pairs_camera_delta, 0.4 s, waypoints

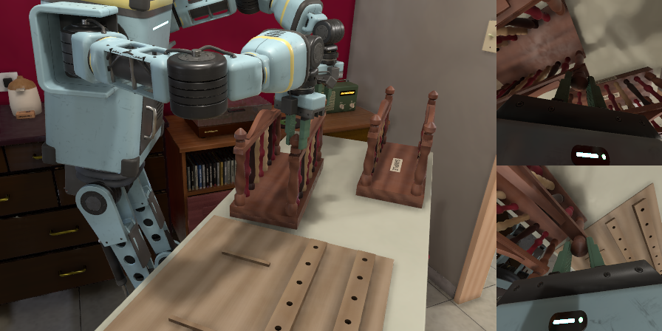R 113 -56 972, -2 91 42, 69 32 -65, 28. L 228 -197 1278, -2 91 42, 82 -22 52, 28. Base. Camera 585, 2 -91 -42

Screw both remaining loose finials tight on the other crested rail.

R: position x=+0 y=+0 z=-1 rotation rx=-0.7 ry=+15.9 rz=+7.4 grip=-28 | L: position x=+1 y=+0 z=+1 rotation rx=-0.3 ry=+16.1 rz=+7.4 grip=-28 | base forward=+0 left=+0 turn_left=+0.0
